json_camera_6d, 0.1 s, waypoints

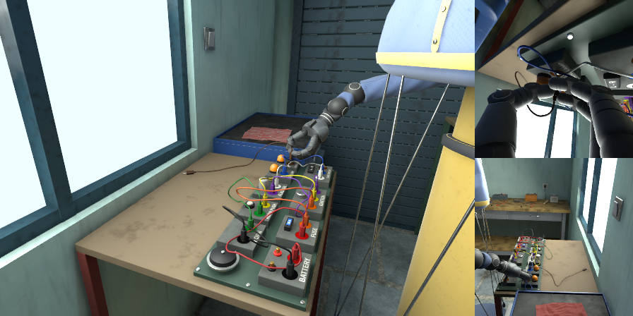R 214 -12 1106, -70 71 -5, 48 42 -77, 0, tips 0 -10 159, 15 1 158, -15 17 163. Base. Camera 453, 1 -93 -36
{"arm": {"position": [0.214, -0.012, 1.106], "rotation": [0.529, 0.562, 0.636, 0.481, 0.419, -0.770], "gripper": 0.000, "thumb": [0.000, -0.010, 0.159], "index": [0.015, 0.001, 0.158], "middle": [-0.015, 0.017, 0.163]}, "base": [0.000, 0.000, 0.000]}

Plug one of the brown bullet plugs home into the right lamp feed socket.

{"arm": {"position": [0.214, -0.013, 1.106], "rotation": [0.530, 0.564, 0.633, 0.481, 0.415, -0.772], "gripper": 0.001, "thumb": [0.000, 0.001, 0.152], "index": [0.015, -0.002, 0.155], "middle": [-0.015, 0.001, 0.155]}, "base": [0.000, 0.000, 0.000]}
